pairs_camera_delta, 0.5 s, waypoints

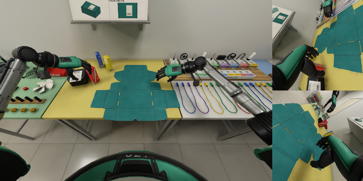R 185 -73 630, -21 32 92, -98 -14 -17, 63, tips 15 8 125, 21 86 126, 4 86 125, -12 84 122, -27 86 109. L -299 -86 526, -1 43 90, -80 53 -27, 63, tips 15 -8 124, 21 -84 125, 4 -86 125, -12 -84 122, -28 -85 110. Base. Head 0 48. Camera 1392, 0 -64 -77

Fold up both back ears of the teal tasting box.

R: position x=+0 y=-5 z=+15 grip=-17 thumb thumb_x=+0 thumb_y=+9 thumb_z=+0 index index_x=+0 index_y=-11 index_z=+0 middle middle_x=+0 middle_y=-10 middle_z=+0 ring ring_x=+0 ring_y=-10 ring_z=+0 little little_x=+0 little_y=-8 little_z=+0 | L: position x=+58 y=+0 z=+71 rotation rx=+5.2 ry=+12.7 rz=+14.5 grip=-18 thumb thumb_x=+0 thumb_y=-11 thumb_z=+0 index index_x=+0 index_y=+10 index_z=+0 middle middle_x=+0 middle_y=+10 middle_z=+0 ring ring_x=+0 ring_y=+9 ring_z=+0 little little_x=+0 little_y=+8 little_z=+0 | base forward=+0 left=+0 turn_left=+0.0
